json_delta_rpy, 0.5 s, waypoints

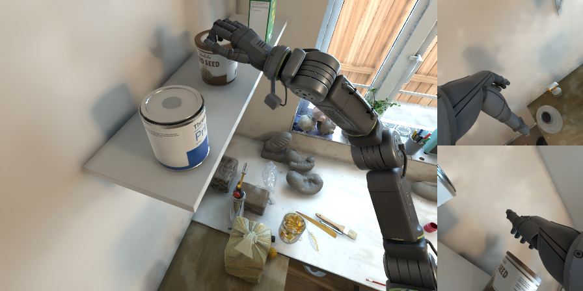R 625 -334 1794, 85 -19 -50, 50 -5 87, 0, tips 54 80 67, 20 68 88, 4 70 93, -11 66 89, -27 58 77. L 505 211 1588, 0 0 -100, -100 0 0, 81, tips 13 10 103, 18 -89 104, 3 -90 105, -11 -90 102, -24 -88 86. Camera 449 90 2019, 26 -62 -74, -93 -36 -3

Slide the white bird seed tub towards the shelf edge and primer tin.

{"right": {"position": {"x": 11.5, "y": -79.2, "z": -4.0}, "rotation": {"roll": -0.3, "pitch": 0.0, "yaw": -5.4}, "thumb": {"thumb_x": 0.1, "thumb_y": -0.2, "thumb_z": 0.1}, "index": {"index_x": -0.1, "index_y": -0.7, "index_z": 0.3}, "middle": {"middle_x": 0.0, "middle_y": 0.1, "middle_z": -0.1}, "ring": {"ring_x": -0.1, "ring_y": 0.0, "ring_z": 0.1}, "little": {"little_x": 0.0, "little_y": -0.1, "little_z": -0.6}}}
